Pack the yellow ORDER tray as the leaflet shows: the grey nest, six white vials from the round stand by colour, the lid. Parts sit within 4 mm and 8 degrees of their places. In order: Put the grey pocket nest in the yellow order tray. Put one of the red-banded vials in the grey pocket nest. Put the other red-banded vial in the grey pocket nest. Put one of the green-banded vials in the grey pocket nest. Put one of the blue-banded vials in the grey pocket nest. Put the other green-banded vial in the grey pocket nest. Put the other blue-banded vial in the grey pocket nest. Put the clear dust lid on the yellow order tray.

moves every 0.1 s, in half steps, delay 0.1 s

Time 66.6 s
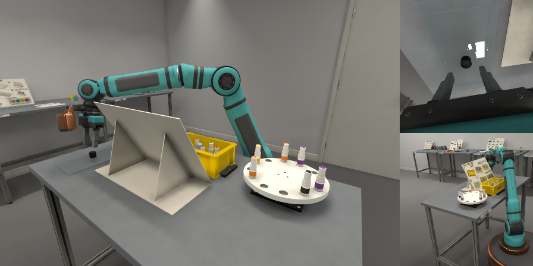C518 R378580446490598482585500448056

hold
hold
R504494500
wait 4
R503520501
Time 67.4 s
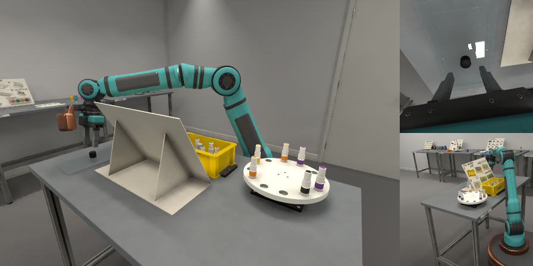C518 R378580446489598482585500448056

R503542501
R503562501
R503564501
R503544501
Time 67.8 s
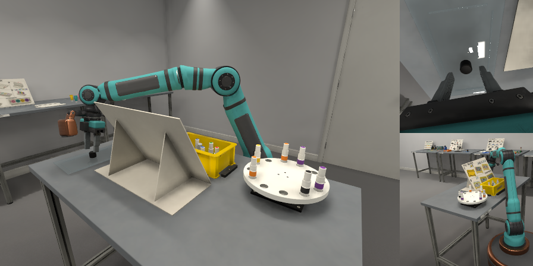C518 R378588446489598482585500448056

hold
hold
R503500501500500500460
R503498501500500500460
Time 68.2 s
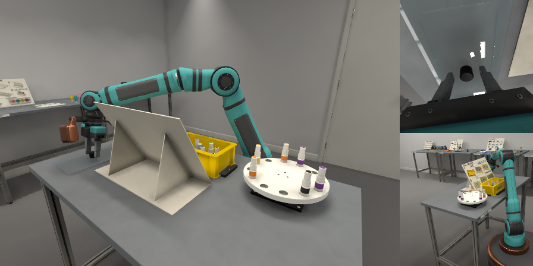C518 R378591446489598482585500448045

R503498501500500500460
R503496501501500502473
hold
hold
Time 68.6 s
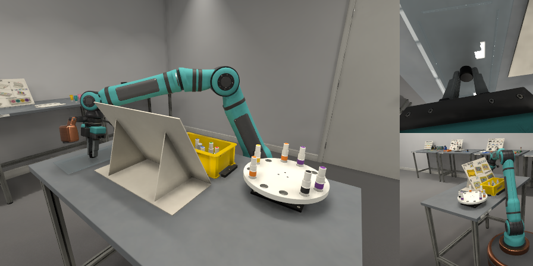C518 R378591446489598482585500448026

hold
R504472503
R508446510
R521418534
R537404560498502501500
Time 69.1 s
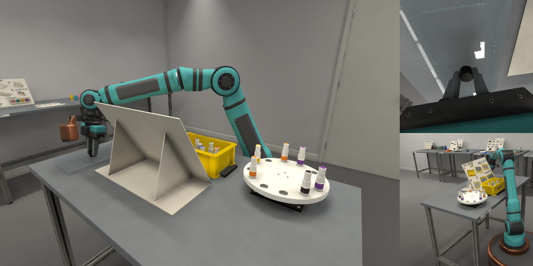C518 R379587446489598483585500448026

R553406585498510501500
R564416597500520500500
R572424599500532500500
R577430599502540499500
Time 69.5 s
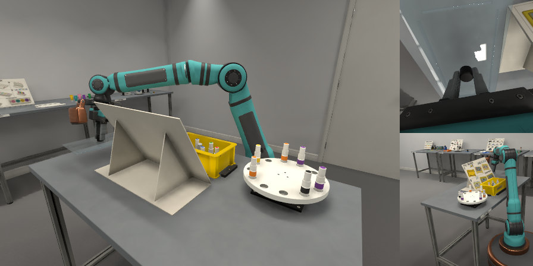C518 R387573459488598483582500442026

R583432594500546500500
R589436588502548499500
R597440582500550500500
R603444576500550500500
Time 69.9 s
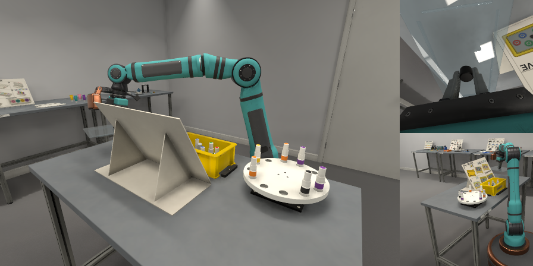C518 R401563473484598486565500424026

R611452569500550500500
R617458564500548500500
R622466556502548499500
R624472553502548499500
